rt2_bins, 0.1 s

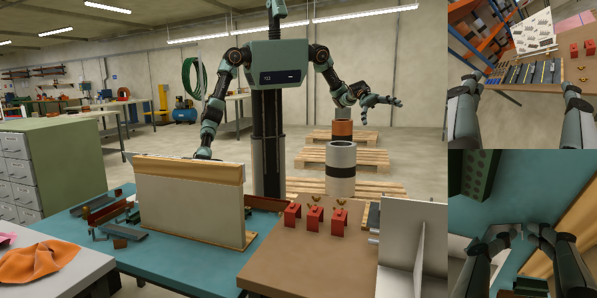R 370 -521 23, -5 -20 -98, 97 -25 0, 16, tips 0 -17 146, 12 16 146, -12 16 146. L 536 287 426, 91 -14 -39, -34 -78 -52, 126, tips 0 75 145, 12 -74 147, -12 -74 147. Base. Camera 1663 -601 614, -96 17 -23, 19 98 -6

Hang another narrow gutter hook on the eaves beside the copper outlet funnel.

0 128 128 128 128 128 128 222 128 128 128 128 128 128 128 128 128 128 128 128 128 128 128 0 128 128 128 128 128 128 128 128 128 128 128 128
